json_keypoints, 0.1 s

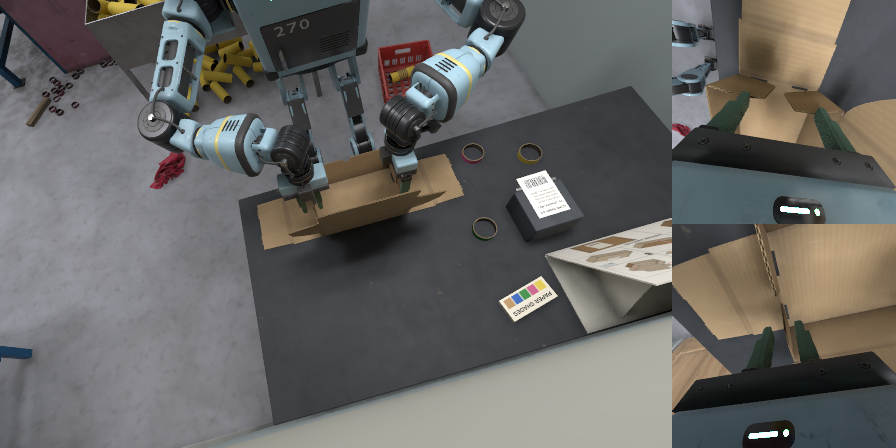R 532 -129 888, 14 0 -99, 1 100 0, 30. L 519 104 895, 1 -1 -100, 100 -3 1, 91. Base. Camera 985 -79 1692, -43 -1 -90, 25 96 -12
{"right": {"points": [515.3, -129.3, 1006.7, 531.9, -154.1, 887.8, 532.6, -104.3, 887.9]}, "left": {"points": [517.6, 105.4, 1014.6, 574.0, 102.3, 895.1, 463.5, 105.5, 894.1]}, "base": [0.0, 0.0, 0.000]}

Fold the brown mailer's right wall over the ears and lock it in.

{"right": {"points": [515.7, -157.3, 1026.1, 529.2, -180.6, 906.8, 529.9, -133.8, 907.0]}, "left": {"points": [517.6, 106.3, 1007.6, 569.5, 103.9, 888.1, 467.9, 105.9, 887.1]}, "base": [0.0, -0.1, 0.000]}
